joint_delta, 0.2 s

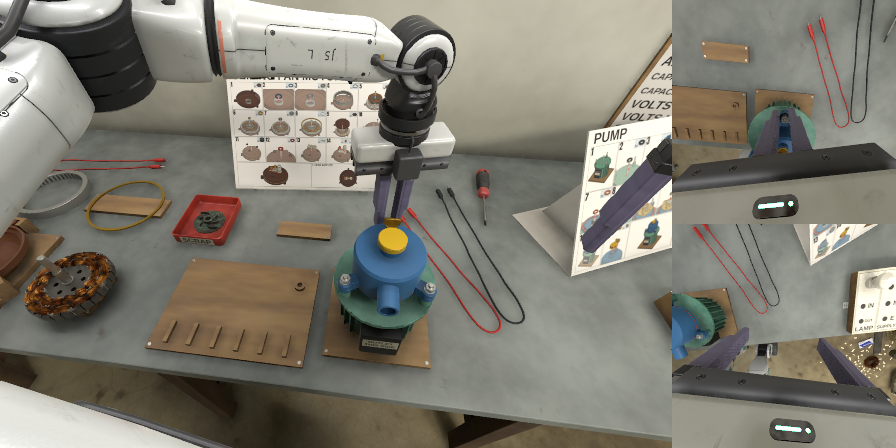R joints 101 57 -83 103 -80 105 -126, 441 -287 278, 0 0 -100, -11 -99 0, 128. L joints 103 11 -105 76 -75 82 84, 507 28 184, 0 0 -100, 38 -93 0, 18. Torso joints 373. Base. Head 15 48. Camera 146 21 560, 65 17 -74, 26 -97 0

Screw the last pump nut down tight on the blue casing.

L513503482511515487771500 B500500500 E501500
